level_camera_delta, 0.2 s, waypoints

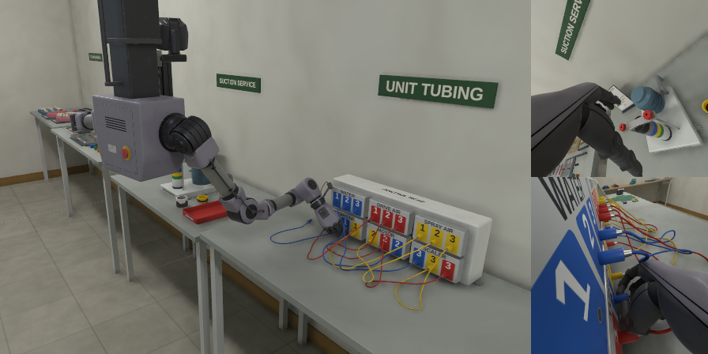R 320 701 1495, 58 77 27, 22 18 -96, 0, tips 8 44 105, 22 61 110, 5 45 63, -12 43 56, -28 40 51. L -484 434 2032, -20 94 29, -55 13 -82, 96, tips 15 12 123, 26 -105 124, 5 -106 125, -16 -106 122, -40 -102 103. Base. Camera 730, 0 31 95, 100 -1 0

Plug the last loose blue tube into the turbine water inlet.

R503497503501498500501t510514490i498475483m500499501r500499502l500499502 L504498504499501499500 B500500500
